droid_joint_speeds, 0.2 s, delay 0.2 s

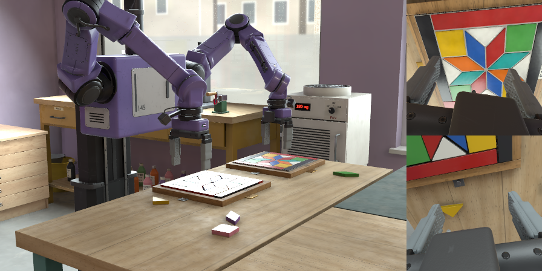R joints 146 27 34 128 -40 -57 -12, 384 -141 113, 0 0 -100, 100 -1 0, 94. L joints 169 53 -6 129 -51 -64 -55, 377 345 92, 0 0 -100, -96 27 0, 94. Torso joints 766. Base. Camera 1298 -1292 445, -59 79 -17, 80 60 -1

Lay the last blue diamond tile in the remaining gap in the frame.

[0.13, 0.17, -0.16, -0.04, 0.03, -0.13, -0.18, 0.00, 0.00, 0.00, 0.00, 0.00, 0.00, 0.00, 0.00, 0.00, 0.000, 0.000, 0.000, 0.00]
